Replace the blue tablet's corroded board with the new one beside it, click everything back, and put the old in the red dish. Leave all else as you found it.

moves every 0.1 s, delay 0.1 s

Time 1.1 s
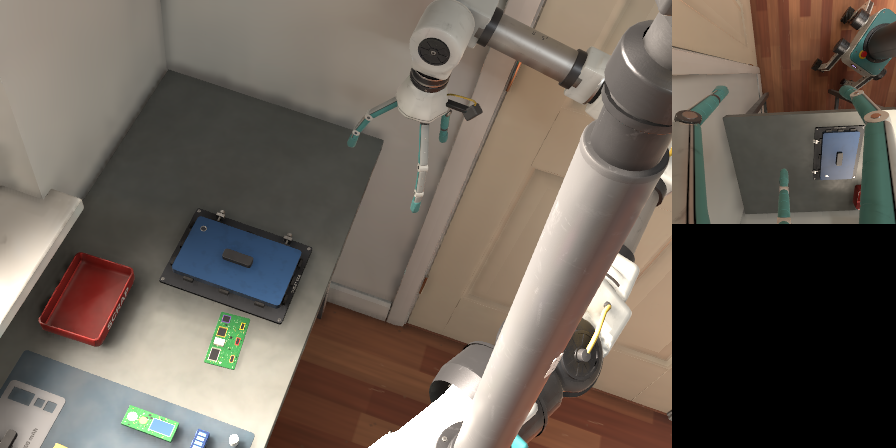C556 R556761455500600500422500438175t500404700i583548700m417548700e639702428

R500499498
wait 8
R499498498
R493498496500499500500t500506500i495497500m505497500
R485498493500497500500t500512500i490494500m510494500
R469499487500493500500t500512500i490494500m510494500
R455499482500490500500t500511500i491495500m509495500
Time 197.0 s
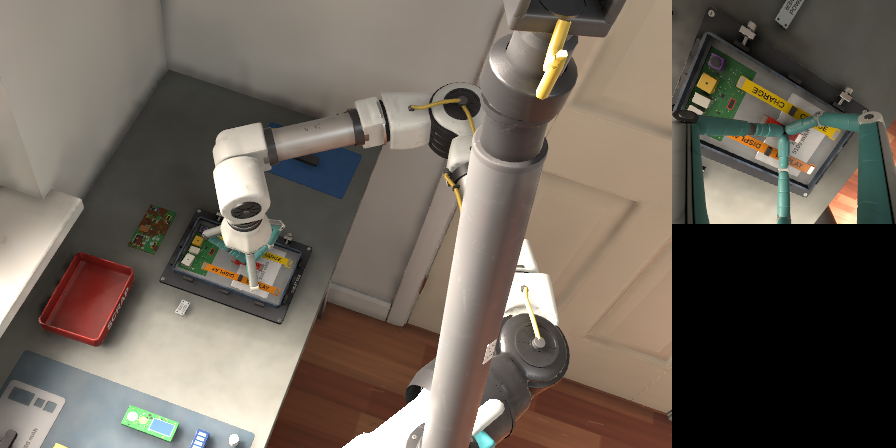C556 R492814429506599511595498469005t500492666i508504668m492504667e571724447

R499496499t500505498i492496496m507496496
R497494499
R493493501t500506497i491495495m509495495
R489494502t500507496i490495493m510495494
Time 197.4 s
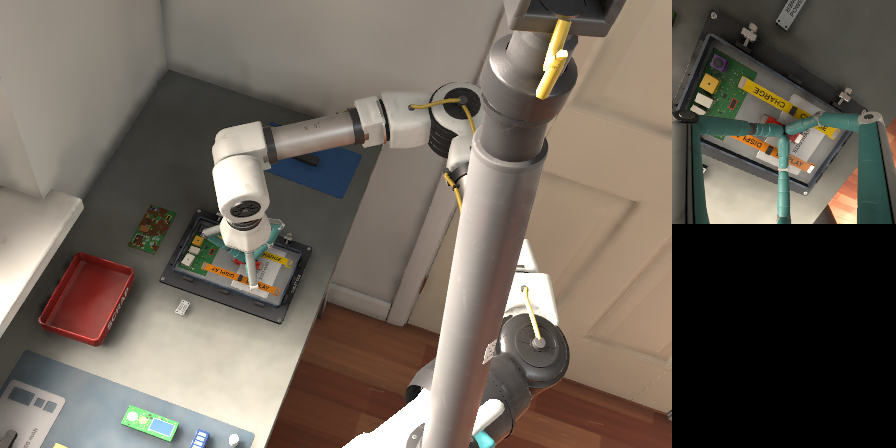C556 R491813429506599511595498469005t500492667i508504668m492505667e570724447

R484496504500500501500
R481497505t500508495i489494492m511494493
R479498506501501502500
R480499505t500509494i487493491m512493492
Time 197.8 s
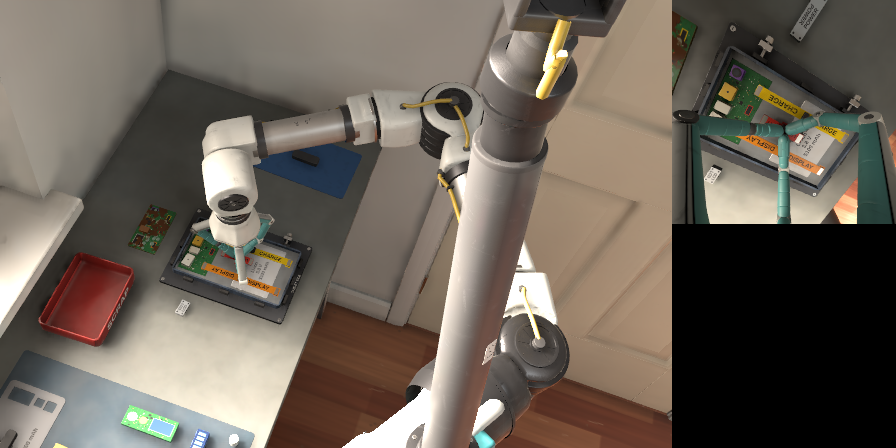C556 R486812431506599511595498468005t500492666i508505668m492505667e567724446

R485499504
R492499501501500501500t500510494i486492491m514492491
R497499500
hold
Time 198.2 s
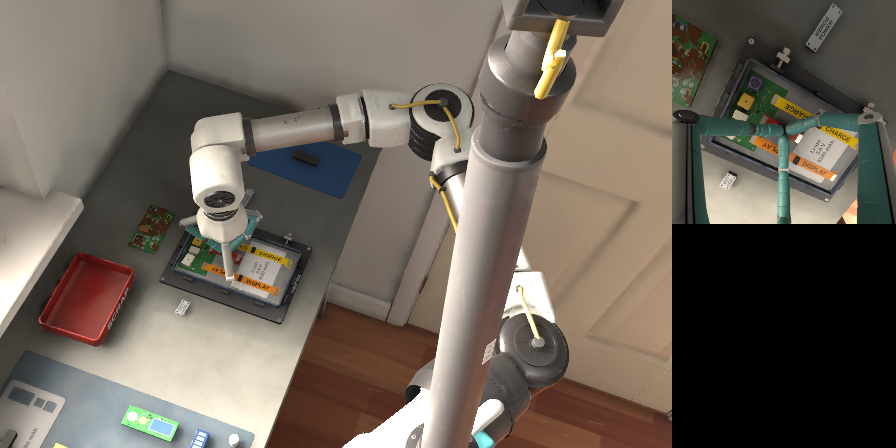C556 R481812432504599512595500468005t500492666i508505668m492505667e563724445

hold
R500502499500499498500
R500504498499498497500
R500505498
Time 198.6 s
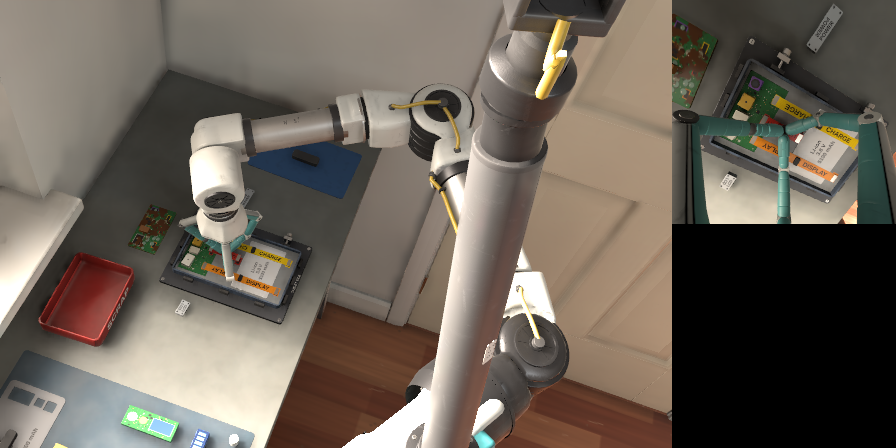C556 R481813432505599512595499468005t500492666i508505668m492505667e563724445

R500504499
R500504499500500499500
R500505499
R500508498
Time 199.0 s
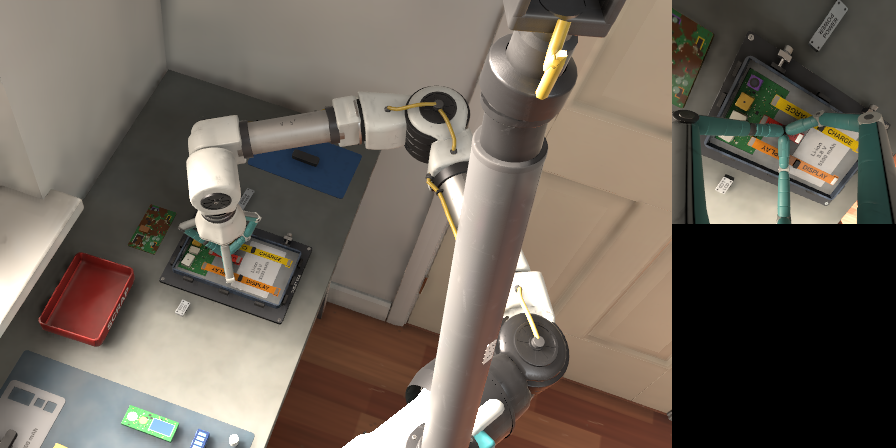C556 R481814432507599511595497469005t500492666i508505668m492505667e561725445

R500511499
R500513499e498505500
R500515499
hold
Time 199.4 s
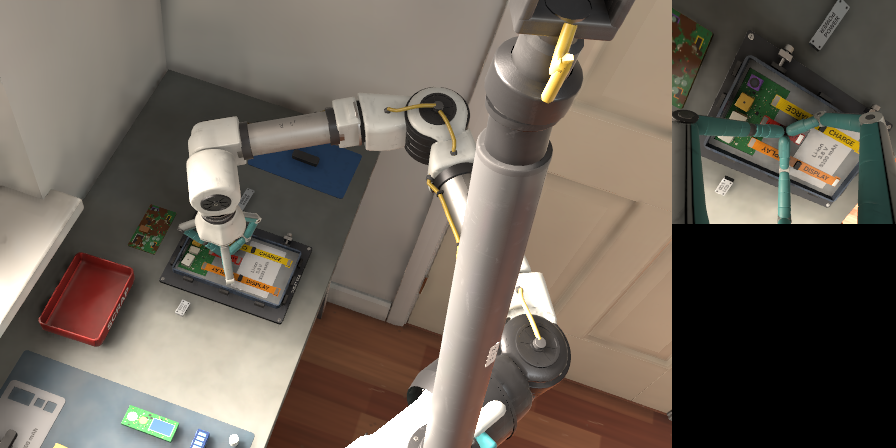C556 R481815432506599511595497469005t500493664i509506666m492506666e561726445

R501513499
R501508499
R501503498
R501500498
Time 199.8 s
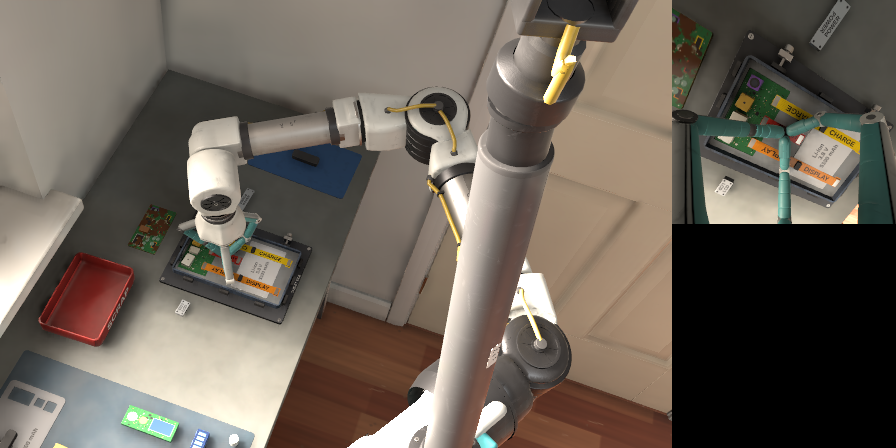C556 R481815432506599511595497469005t500493664i509506666m492506665e561725445

R501498498
R501497498
hold
hold
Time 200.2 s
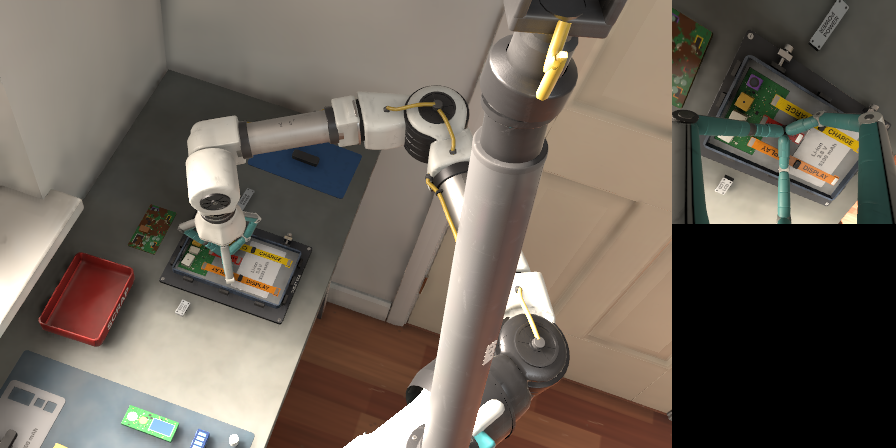C556 R481814432507599511595497469005t500492665i508505668m492505667e561725445

Rt500508496i489494493m511494494
Rt500503498i496498498m504498498
Rt500499500i501500500m500501500
R500499499i501501500m499501500
Rt500498500i502501500m498501500
Rt500495500i504503500m496502500
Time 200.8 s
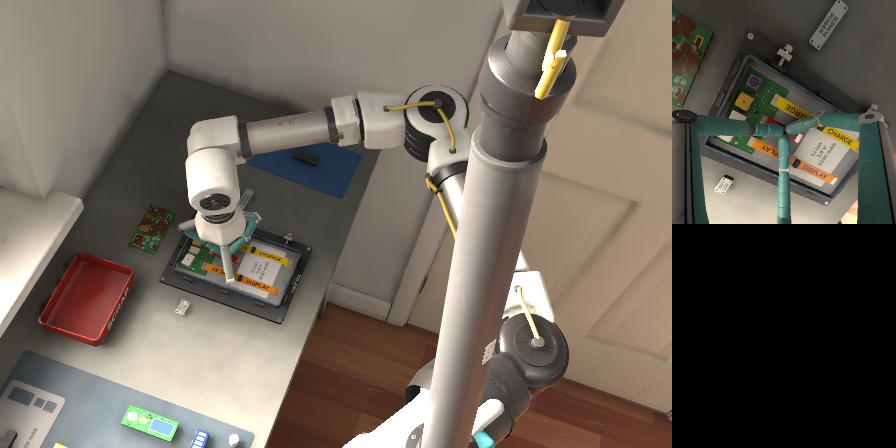C556 R481814432507599511595497469007t500491666i509505668m491506667e561725445

Rt500492501i506504500m494503500
hold
hold
Rt500498501
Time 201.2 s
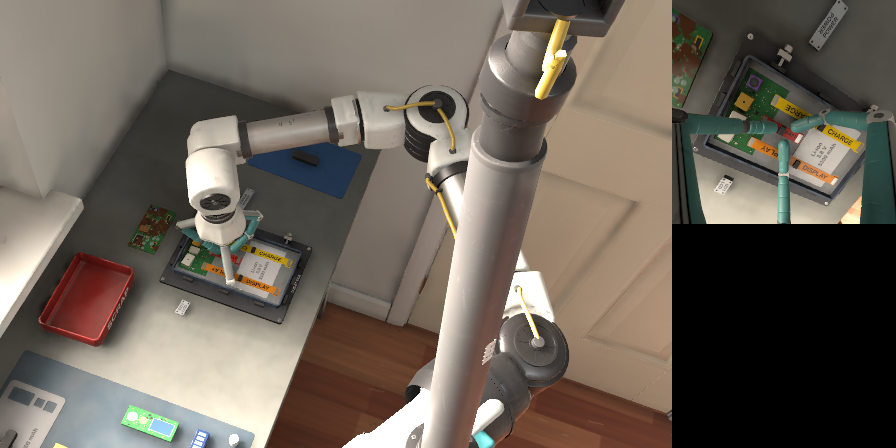C556 R481814432507599511595497469020t500484666i515509668m485508667e561725445

R500498499t500499501
R500495499
R499491498500501500500
R497487495500506501500
R495486492500512502500
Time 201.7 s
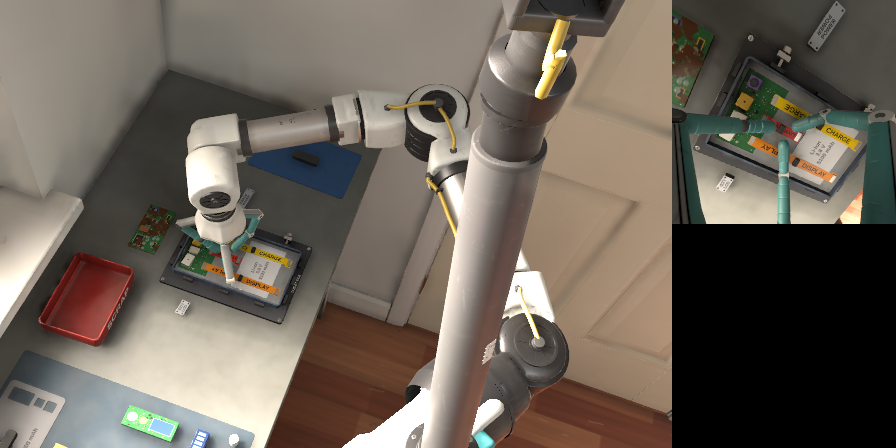C556 R481813432507599511595497469022t500482667i515509668m485509667e561724445

R491489486500522503500
R489494482500530504500
R486497478500536505500
R486499477500538505500
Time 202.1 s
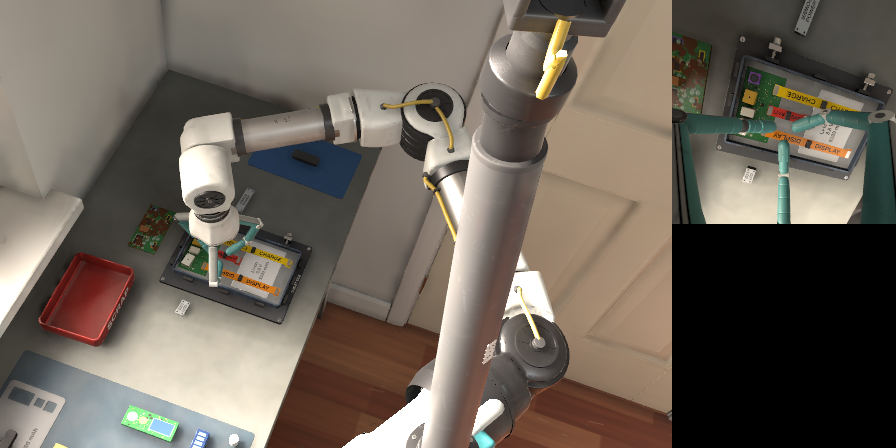C556 R478810427506599509579501439022t500482667i515509668m485509667e558723444

R485499476499539505500e487500496
R485499476499540505500
R485498476498540504500
R485499476498540504500
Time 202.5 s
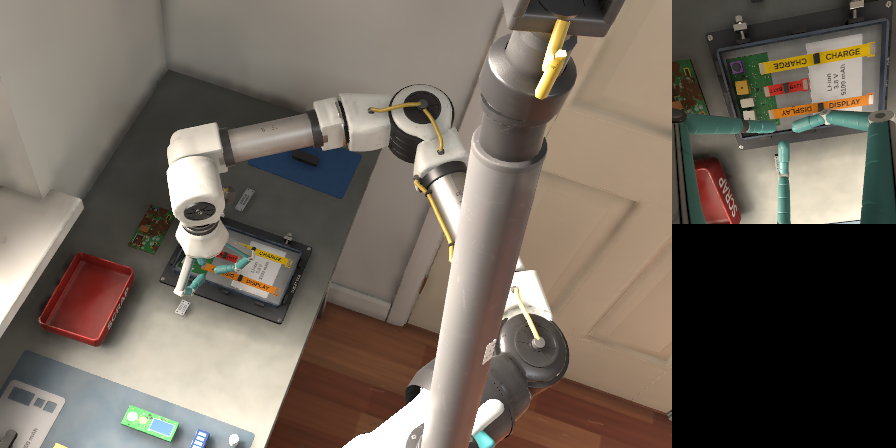C556 R472810418503600506543504410022t500482667i515509668m485509667e553723442

R485499477498540503500
R485499477498540503500
R486500477498539503500
R487501479498535503500
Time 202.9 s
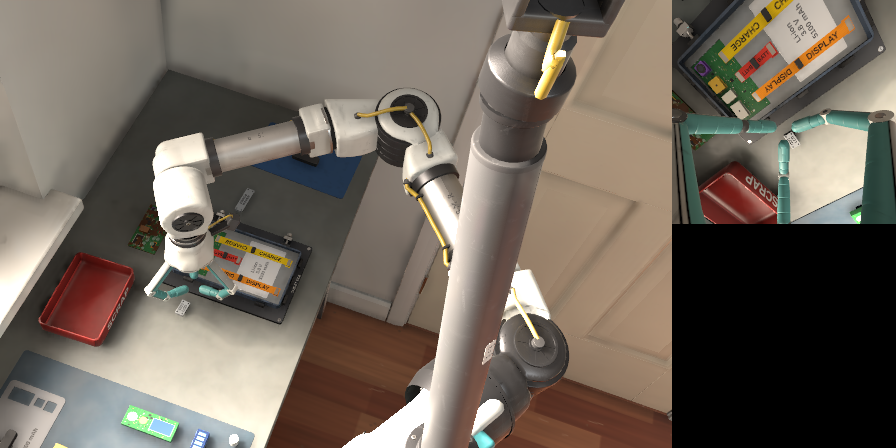C556 R467810410501600502496502400022t500482667i515509668m485509667e548723440

R490503484498528502500
R493503489498519501500
R496503493499510500500
hold
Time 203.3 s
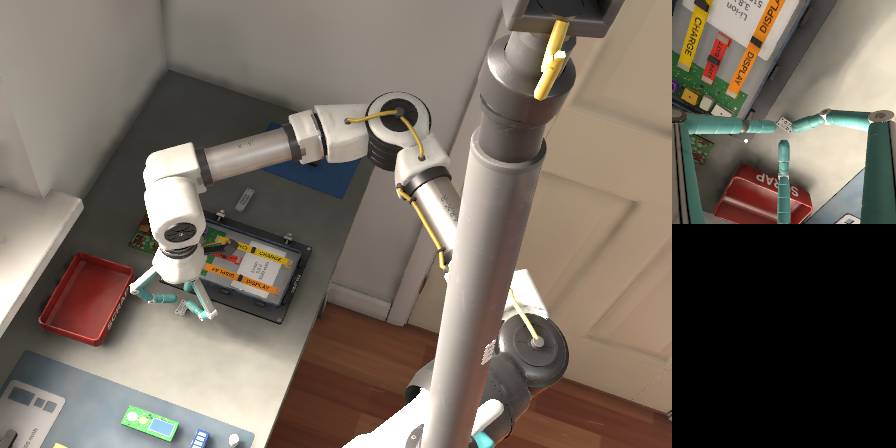C556 R464811406500600500469500405022t500482667i515509668m485509667e545725439

R500500498500501500500
hold
hold
R500503499500504500500
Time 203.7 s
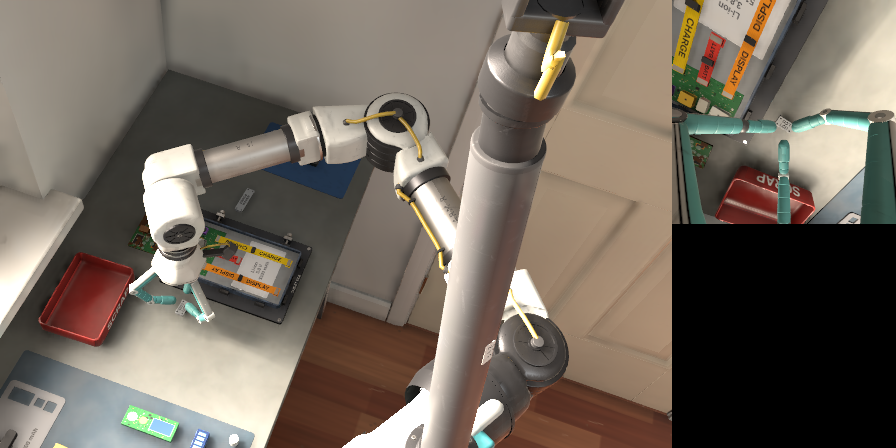C556 R464811406500600500468500405022t500482667i515509668m485509667e545725439

R500508499500508500500
R500512499
R500512499
R499510499
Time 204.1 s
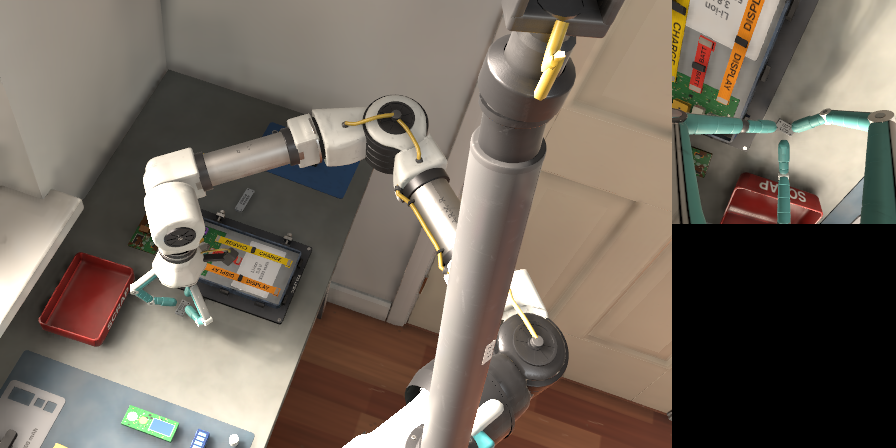C556 R464814406500600500462500408022t500482667i515509668m485509667e545726440

R500508499
R500506498
hold
R500501498
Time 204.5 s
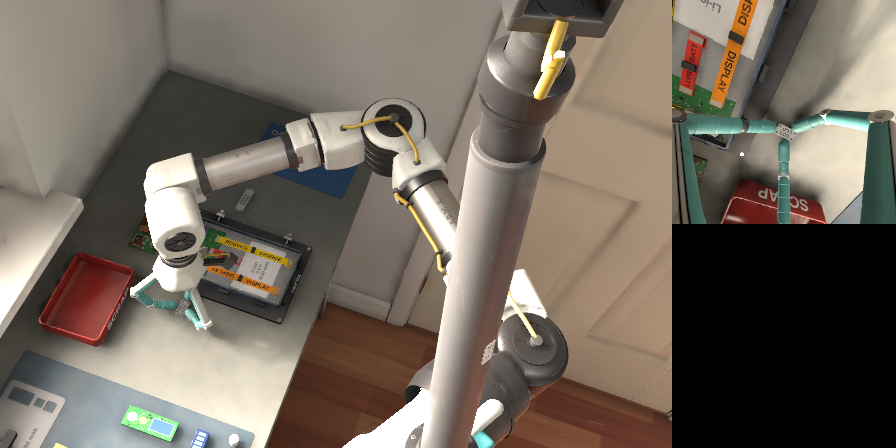C556 R464817406500600500462500408022t500482667i515509668m485509667e545728440

hold
hold
Rt500505500i495497499m504498500
hold
Rt500505500
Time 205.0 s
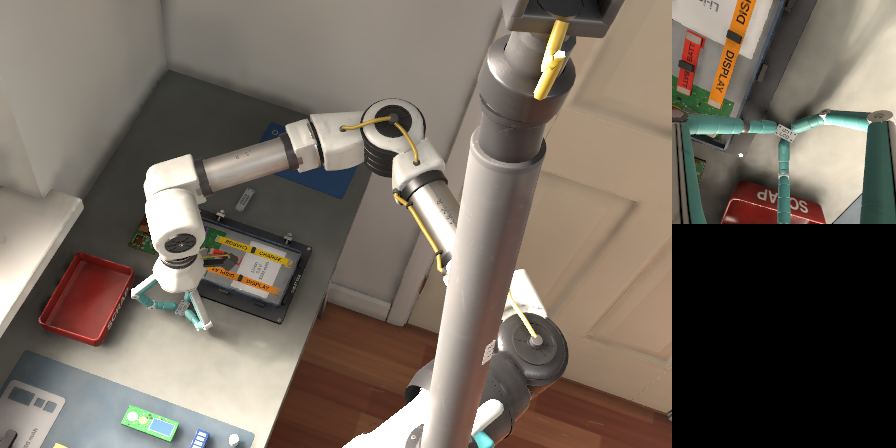C556 R464818406500600500462500408017t500485668i513508668m487508667e545728440

Rt500501500i499500500m501500500
Rt500502498i497499498m503498498
hold
R500499499t500501499
R500498499i498499499
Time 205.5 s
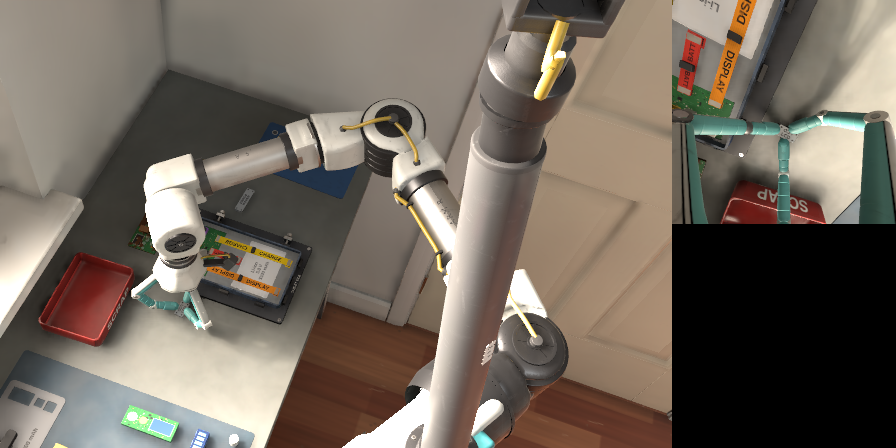C556 R464817406500600500462500408013t500488666i512507667m487507667e545728440

R500496499
R500494499
R500491499e501493500
R500490499e501493500
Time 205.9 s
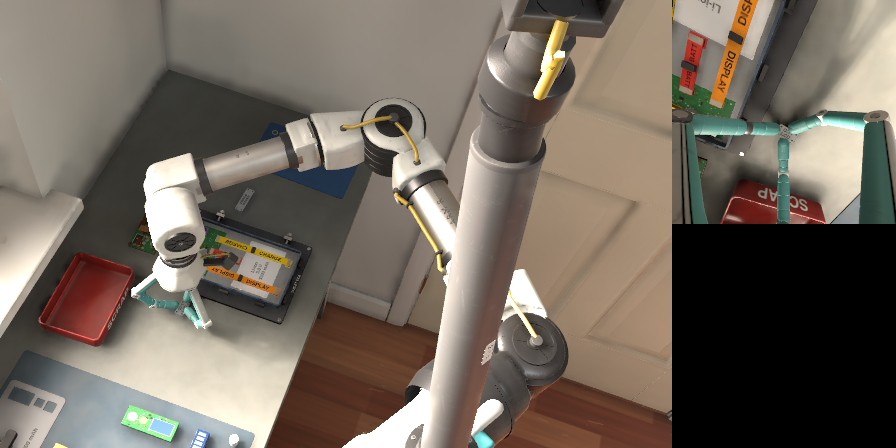C556 R464817406500600500462500408013t500488666i512506667m488506667e545728440

R500492499
R500495499
hold
hold
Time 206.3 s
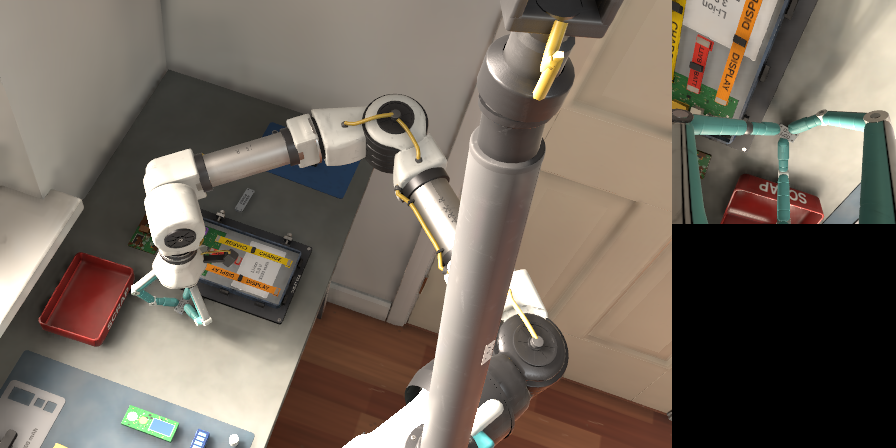C556 R464814406500600500462500408013t500488666i512506667m488506667e545725439

hold
R500495499
R501490501
R504487510501499500500
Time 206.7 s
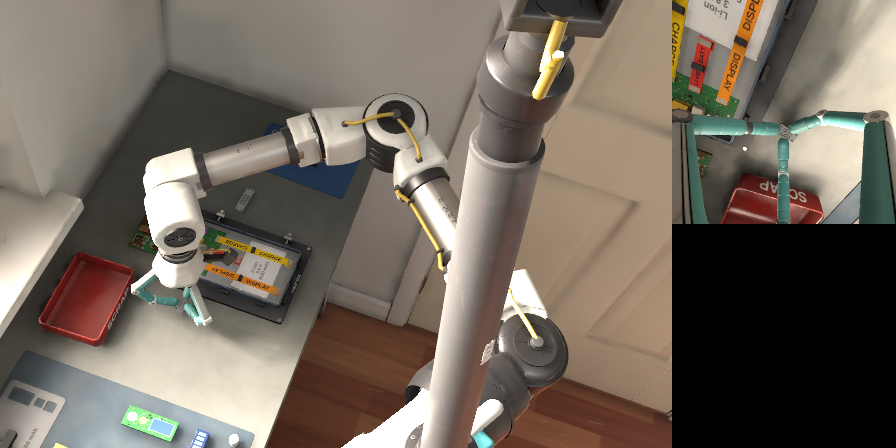C556 R464813406500600500462500408013t500488666i512506667m488506667e545725439

R508488521501498500500
R513491536500496500500
R516495546500495500500
R516499545500495500500
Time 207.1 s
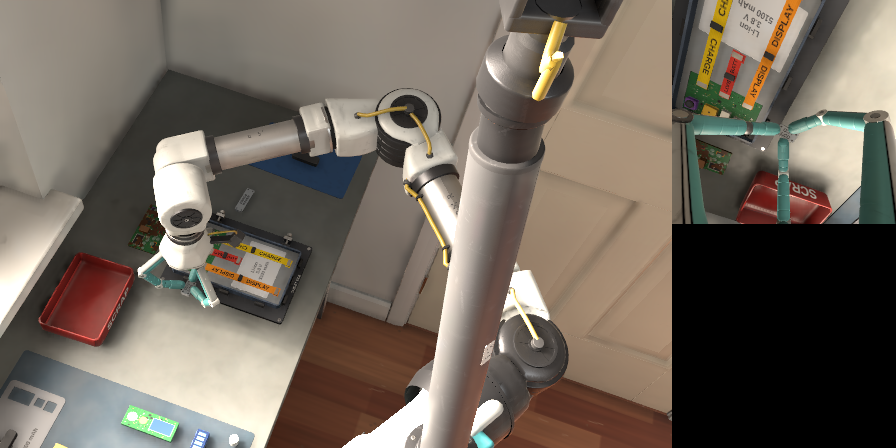C556 R467810415500600500464500407013t500488666i512506667m488506667e550724441

R514502536500496500500
R508505521
R504507509
R501506502
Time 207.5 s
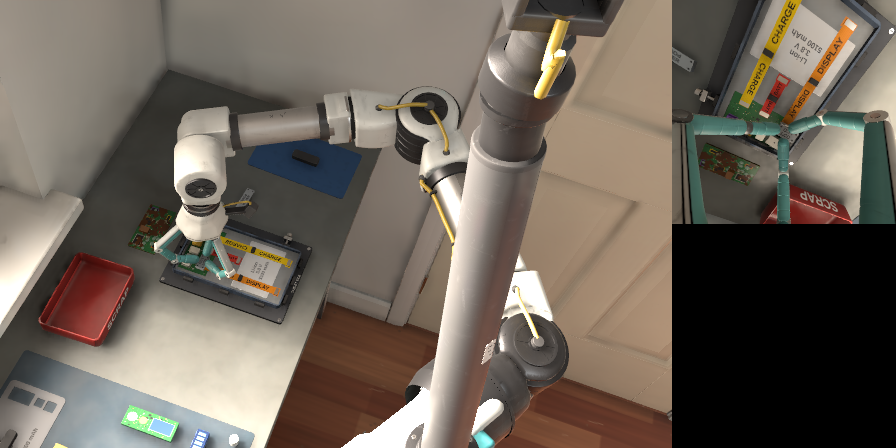C556 R471811427500600499469499405013t500488666i512506667m488506667e558725444

R500502500501500500500
hold
hold
hold
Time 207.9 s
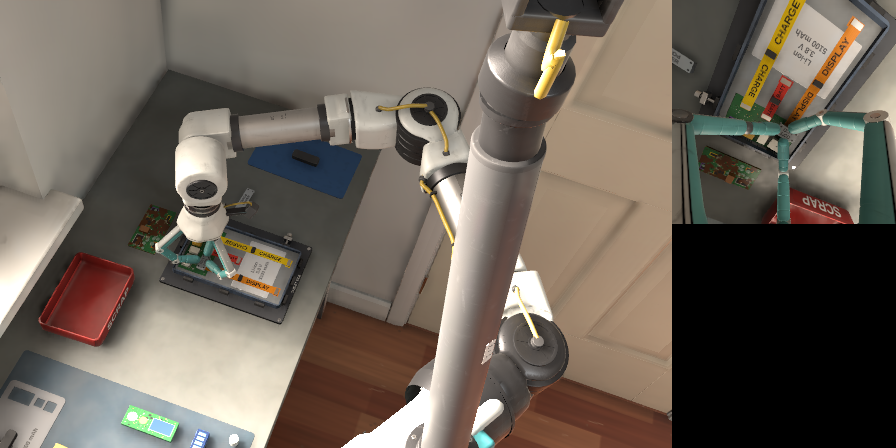C556 R471812427500600500469500405013t500488666i512506667m488506667e558726444

R500502498t500501499i497499498
R499504498t500502499i496498498m504499498
R499504498
R499503499
R500501499
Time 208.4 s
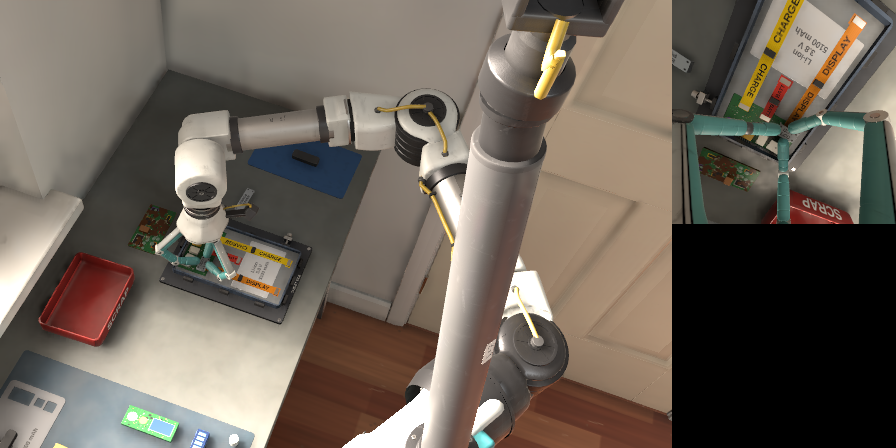C556 R471814427500600500469500405013t500489666i512506667m488506667e558727444

Rm504498498
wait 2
Ri498499499m502499499
Rt500501500i500500501m501500500
Rt500499500i501501500m499501500
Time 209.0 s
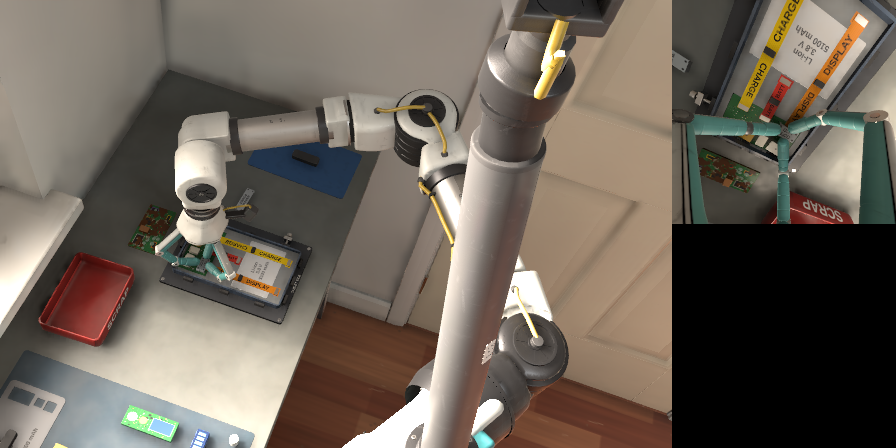C556 R471814427500600500469500405013t500489666i512506667m488506667e558727444

Rt500498500i502501500m498501500
Rt500497500i503501500m497501500
Rt500496500i503502500m497502500
Rt500495501i503502500m497502500
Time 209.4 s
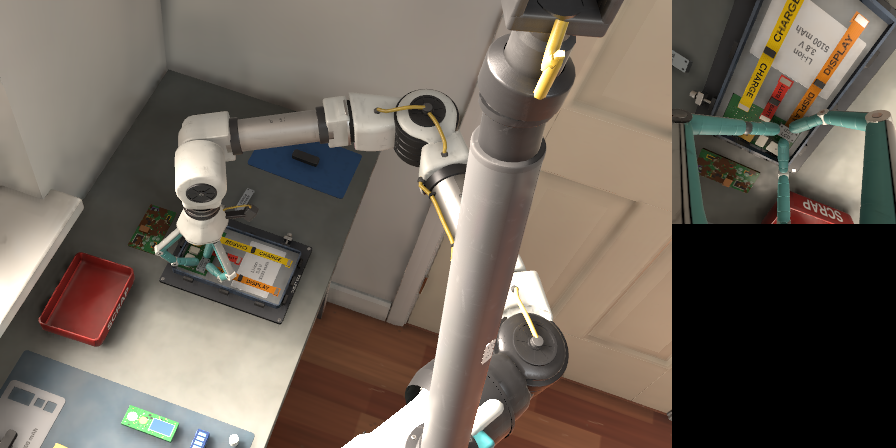C556 R471814427500600500469500405016t500487666i514507667m486507667e558727444

Ri502502500
Rt500497501
hold
hold
R500500499
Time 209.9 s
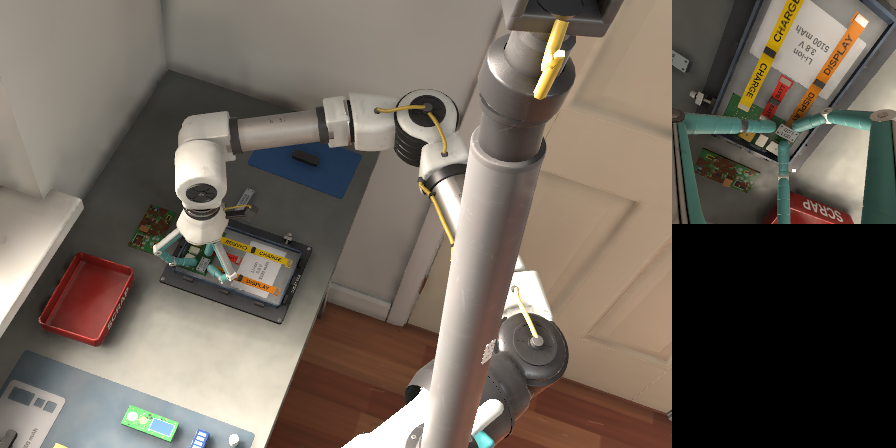C556 R471814427500600500469500405025t500481667i517509667m483509667e558727444

hold
hold
R500498499
R500495498
R500493498
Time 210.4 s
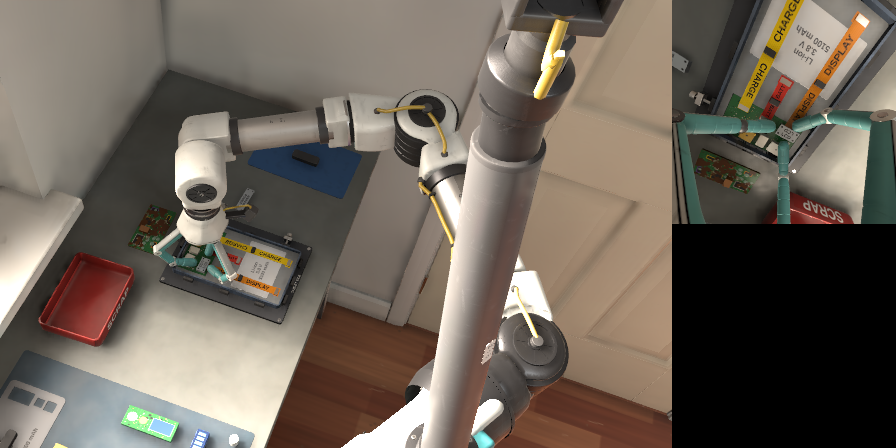C556 R471814427500600500469500405025t500481667i517509667m483509667e558727444

R500492498
R500494499
hold
hold
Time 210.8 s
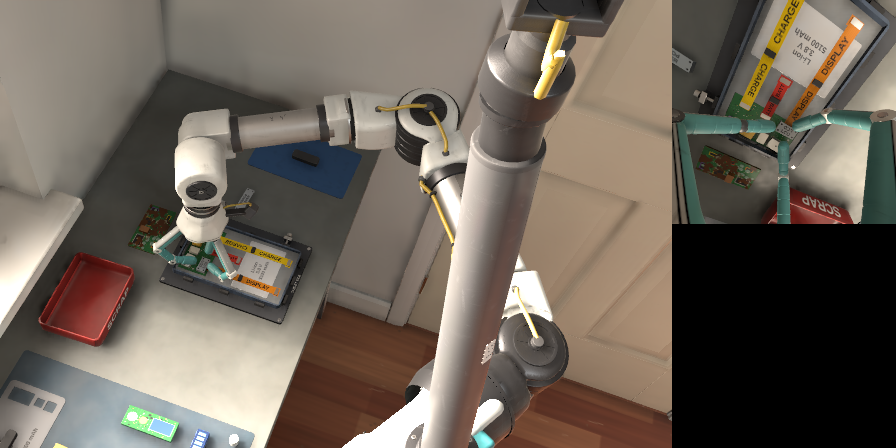C556 R471812427500600500469500405025t500481667i517509667m483509667e558726444

hold
Rt500504500i496498500m504498500
hold
Rt500504500i496498500
Rt500504500i496498500m504498500
Rt500504501i496498501m504498501
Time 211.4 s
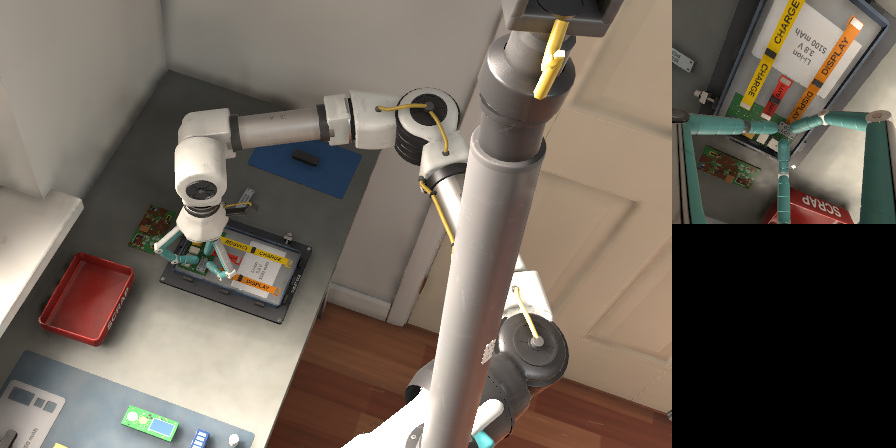C556 R471812427500600500469500405016t500485667i513507667m487507667e558726444

Rt500504501i496498501m504498501
Rt500501500i499500500m501500500
Rt500507496i492496495m508496495
Rt500502500i498499500m502499500
